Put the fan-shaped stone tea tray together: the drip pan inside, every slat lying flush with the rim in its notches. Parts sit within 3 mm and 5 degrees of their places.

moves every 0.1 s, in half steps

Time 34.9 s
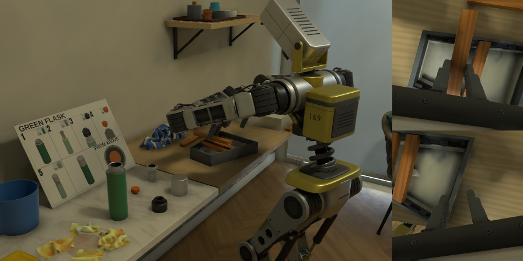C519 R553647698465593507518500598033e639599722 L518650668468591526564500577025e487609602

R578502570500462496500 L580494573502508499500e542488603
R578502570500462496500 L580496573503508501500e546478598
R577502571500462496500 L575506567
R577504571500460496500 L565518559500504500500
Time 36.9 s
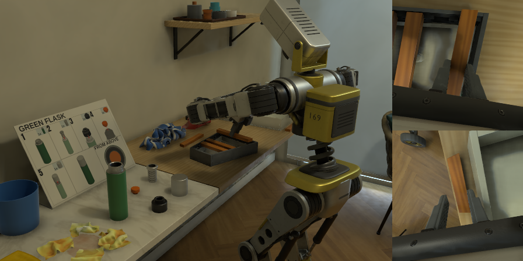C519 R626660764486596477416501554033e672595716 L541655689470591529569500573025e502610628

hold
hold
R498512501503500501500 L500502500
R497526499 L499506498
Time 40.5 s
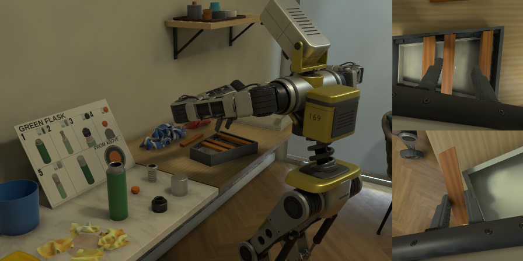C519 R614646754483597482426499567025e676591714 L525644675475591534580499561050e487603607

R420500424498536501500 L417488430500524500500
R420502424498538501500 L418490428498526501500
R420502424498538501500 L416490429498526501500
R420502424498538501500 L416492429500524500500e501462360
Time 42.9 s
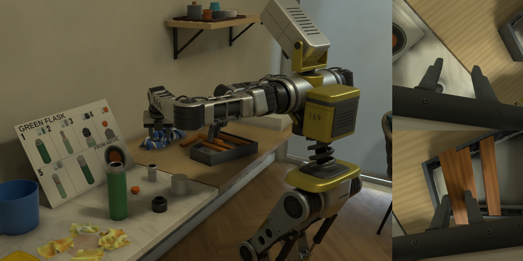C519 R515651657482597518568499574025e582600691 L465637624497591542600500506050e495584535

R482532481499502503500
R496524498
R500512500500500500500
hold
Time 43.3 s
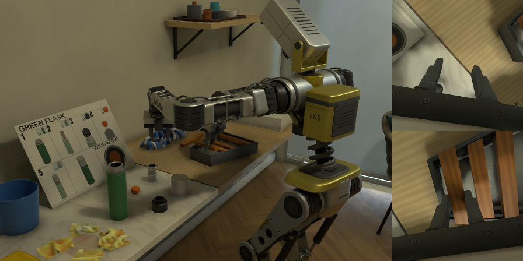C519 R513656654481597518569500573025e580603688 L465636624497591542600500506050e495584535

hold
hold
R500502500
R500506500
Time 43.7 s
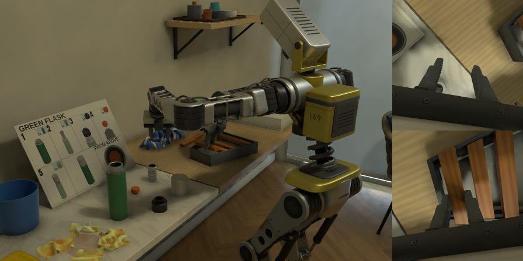C519 R513656654481597518569500573025e580603688 L465636624497591542600500506050e495584535

R500512500
R500516500
R500518500
R500518500
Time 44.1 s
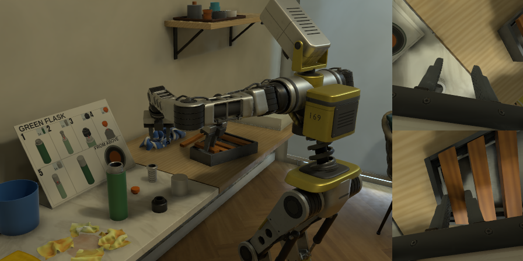C519 R513659654481596518569500573025e580604688 L465636624497591542600500506050e495584535

R500518500
R500514500
hold
hold
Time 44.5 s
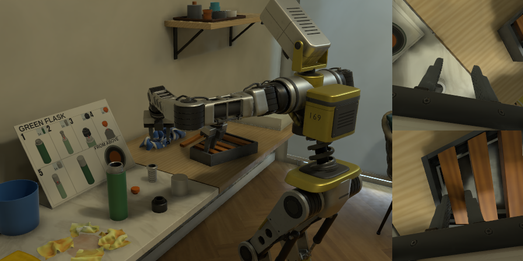C519 R513661654482597518569500573025e580605688 L465636624497591542600500506050e495584535

hold
R500504500500500500510
R500504500500500500508
hold
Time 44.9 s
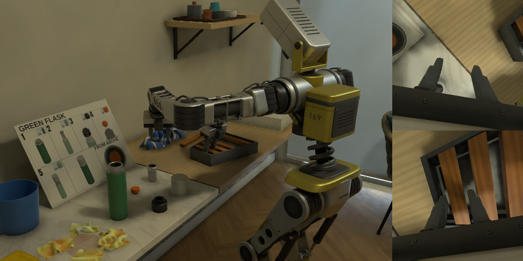C519 R513662654482597518569500573033e580605687 L465637624497591542600500506050e495584535

hold
R500492500 L503500510500500500486
R498480501 L510504529500502500500
R503462505 L518508554500508500500
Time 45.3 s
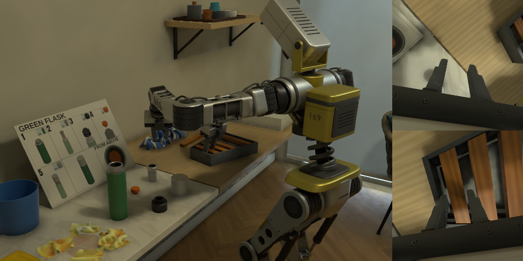C519 R513660654482597518569500573033e580604688 L466637626498591542600500506036e493584536

R514444512501498502500 L525510578500514500500
R531438528501494502517 L530512594500518500500
R553446550502490503500 L534512601500520500500
R569460566504486502500 L535512602500520500500e465520590
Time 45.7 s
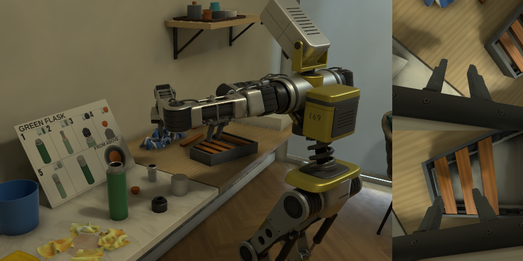C519 R519648660479596518565500576050e586599697 L472639645503591542600500493036e485591552

R577474571504484502500 L535512602501520502500
R579484572502484503500 L534512601501522502500
R580488573503484505500 L534514601500522500500
R580490573505484504500 L535514602502522499500
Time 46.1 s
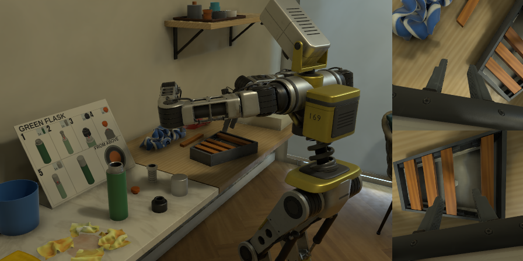C519 R536643675473595517556501583050e605597713 L479642667510591541597500477036e480595573

R580490573504486502500 L535514602502522499500
R579490572502486503500 L534514601501522502500
R579490572503484505500 L534512601501522502500
R579490572503484505500 L534516601501522502500
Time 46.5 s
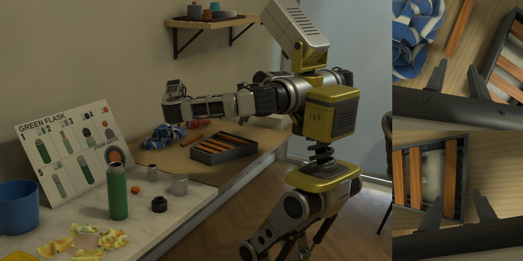C519 R553641691468593517546500589050e630596722 L487645690517591539592500461036e482598596

R579490572502484503500 L533522599500520500500
R579490572502484503500 L530536589500518500500
R579490572503486505500 L525550574503514501500
R578490570501486506500 L515556549503510501500
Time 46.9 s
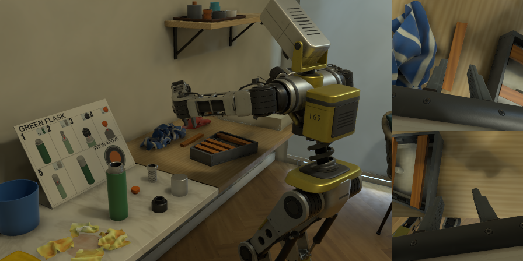C519 R570639707463592514536500593050e659593721 L493652709522591536586499449036e491601617

R575490567500486504500 L506550522
R562490558501490502500 L499534505
R544494539 L497516499
R525496522
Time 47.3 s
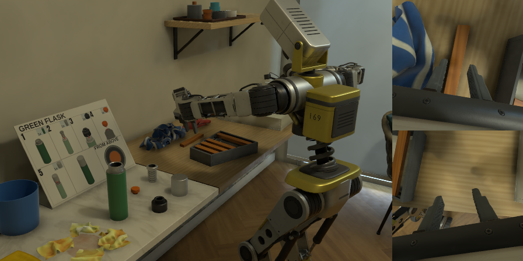C519 R584637718459591512529500596050e678590714 L494660712523591536585500447036e495604621

R511500510500500500500 L499500498
R502500503
hold
hold
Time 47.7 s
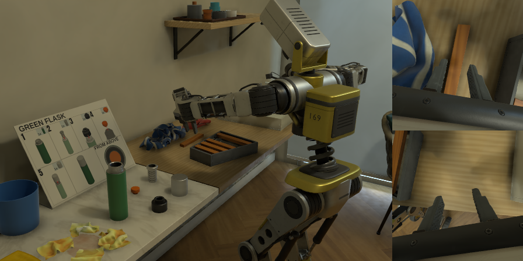C519 R585636720459591512528500596050e679590713 L494660711523590536585500447036e495604621

L500514500
L500530500
L500538500
L500538500
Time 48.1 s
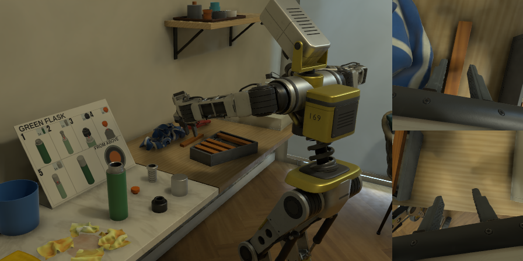C519 R585636720459591512529500596050e679590713 L494665711523590536585500447036e496606621

L500534500
L500524500
L500512500
hold
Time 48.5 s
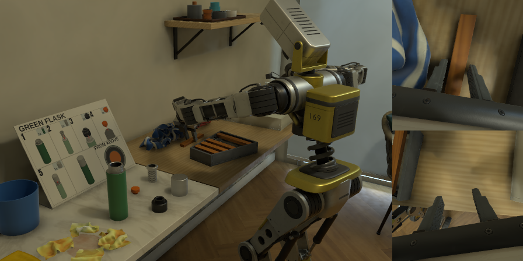C519 R585636720459591512529500596050e679590713 L494670711523590536585500447036e497609622

hold
L500500500500500500464
hold
hold
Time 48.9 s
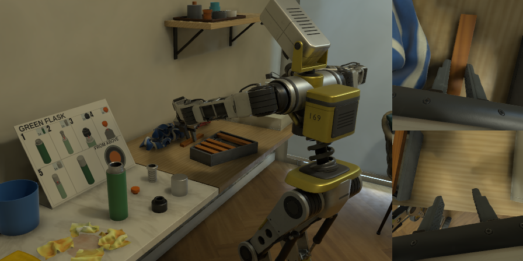C519 R585636720459591512529500596050e679590713 L494670711523590536585500447025e497609622

hold
hold
hold
L500480500
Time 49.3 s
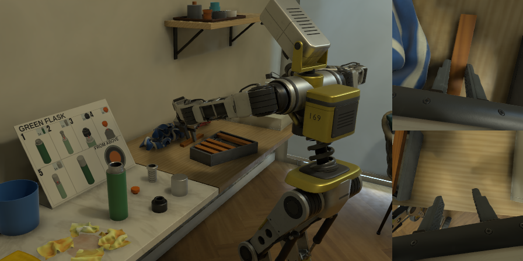C519 R585636720459591512529500596050e679590713 L494670711523590536585500447025e497609622

L500458500500498500500
L507442496500488500500
L514440489500478500500
L523448484500470500500
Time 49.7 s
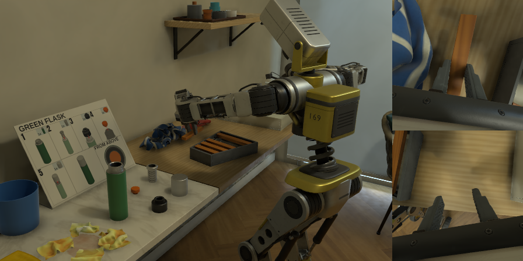C519 R585636720459591512529500596050e679590713 L496660710519590538589500455025e493604618

L528460481500464500500
L532474476499462498500
L536480474499462498500
L538484473500462500500
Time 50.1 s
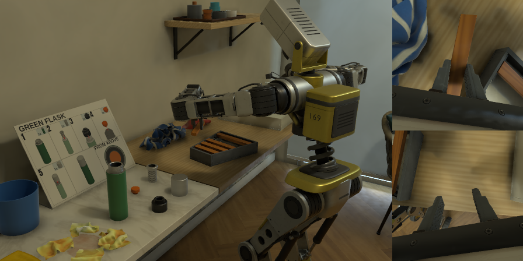C519 R585636720459591512529500596050e679590713 L502653705508591542598500480025e488601611

L539488472500462500500
L538492470499462498500
L538494470499462498500
L540494469500460500500
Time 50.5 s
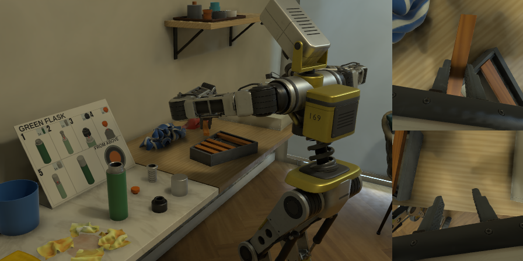C519 R585636720459591512529500596050e679590713 L511651699496590542600500508025e487600609

L540496469500460500500
L540496469499462498500
L540496469499462498500
L540496469500462500500e510500522
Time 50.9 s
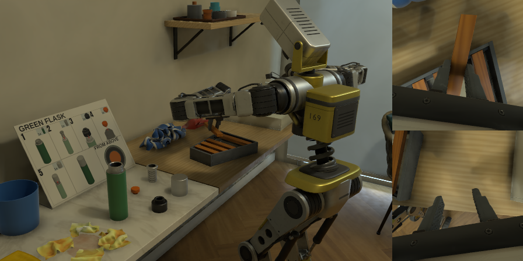C519 R585636720459591512529500596050e679590713 L519650693484590540593500537025e488601611

L539498468500462500500
L539500468500462500500
L541504467500462500500
L542512468500464500500
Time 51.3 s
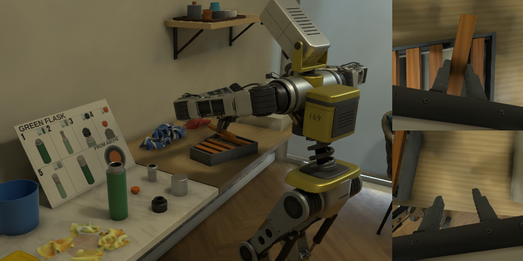C519 R585636720459591512529500596050e679590713 L528650685474590534579500561025e491603616

L540520469499468498500
L526526480497480499500
L511526491
L502518499
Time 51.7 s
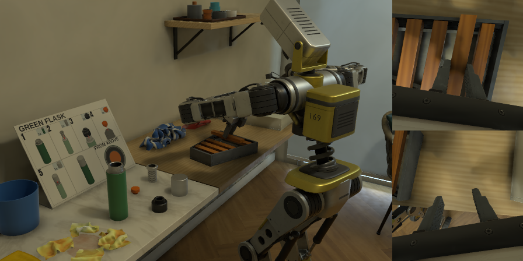C519 R585636720459591512529500596050e679590713 L534655681469591529569501573025e495608620

L500506500
hold
hold
L500502500502500499500
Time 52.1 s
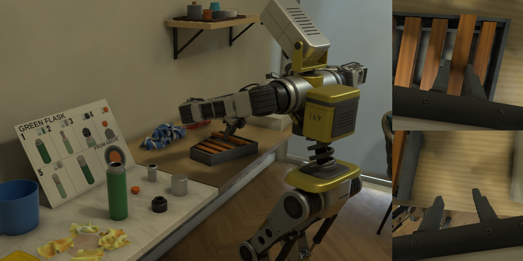C519 R585636720459591512529500596050e679590713 L534656681469591529569500573025e495608619

L500506500
L499512498
L499518498
L500520500
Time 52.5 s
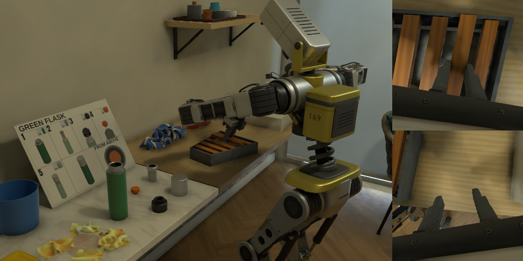C519 R585636720459591512529500596050e679590713 L534658681469591529569500573025e495609619

L500518500
L500512500
L500508500
hold
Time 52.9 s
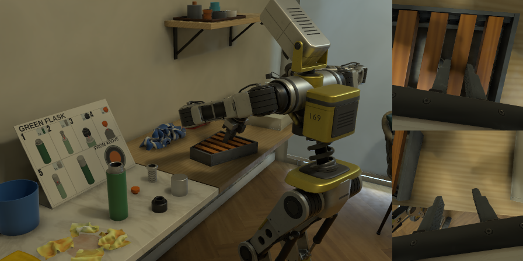C519 R585636720459591512529500596050e679590713 L533661681469590530569500573025e495611618

L500502500
hold
hold
L500502500500500500510
